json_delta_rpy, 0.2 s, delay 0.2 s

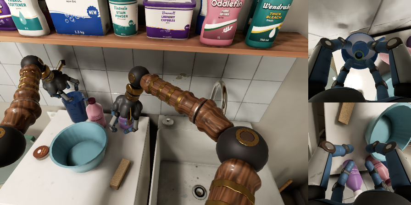R 792 -135 1110, -3 34 -94, 65 72 24, 50, tips 0 -35 179, 35 0 179, 0 35 179, -35 0 179. L 1054 191 1109, 46 -14 -88, 34 -89 32, 58, tips 0 39 179, 40 0 179, 0 -39 179, -39 0 179. Camera 236 -269 1740, 75 -3 -66, -3 -100 1

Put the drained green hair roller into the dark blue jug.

{"left": {"position": {"x": -17.8, "y": 0.1, "z": 21.1}, "rotation": {"roll": -0.9, "pitch": -3.1, "yaw": 0.0}}}
